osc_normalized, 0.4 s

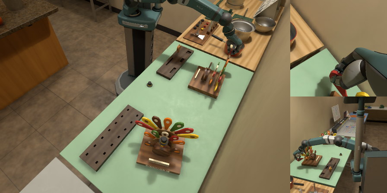R 235 775 158, 5 0 -100, 17 99 0, 3, tips 16 36 124, 21 54 125, 4 54 125. Base. Camera 1332 483 920, -58 -17 -80, -29 96 1

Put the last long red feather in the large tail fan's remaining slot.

[0.130, -0.032, -0.056, -0.009, -0.026, -0.013, 1.00, 0.000, 0.000, 0.000, 0.000, 0.000, 0.000, 0.000, 0.000, 0.000, 0.000, 0.000, 0.000]
